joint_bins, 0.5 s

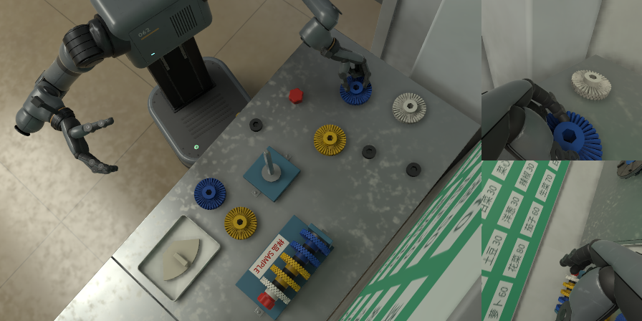R joints -26 33 60 143 -88 60 -88, 380 -306 390, 64 77 6, 74 -59 -34, 96, tips 17 -13 122, 29 106 124, 6 107 125, -18 107 121. L joints -20 44 16 122 -161 62 -80, 503 405 39, 63 -26 -73, -29 -95 9, 22, tips 16 -18 123, 26 -70 125, 6 -44 73, -13 -40 65. Torso joints 580. Base. Camera 978 -137 1534, -31 7 -95, 55 82 -12

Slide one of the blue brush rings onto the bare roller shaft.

128 128 128 128 128 128 128 255 128 128 128 128 128 128 128 128 128 128 128 128 147 157 143 140 194 141 90 19 128 129 128 128 127 128 128 128 124 128 128 124 128 128 128 128
